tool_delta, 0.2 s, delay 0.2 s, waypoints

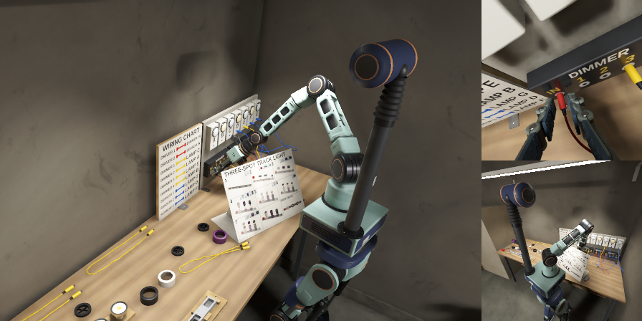R -22 927 1576, -63 77 13, 50 27 82, 25. Base. Camera 1036, 5 48 88, 99 -10 0

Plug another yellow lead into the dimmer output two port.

R501500470499501500500 B499500500
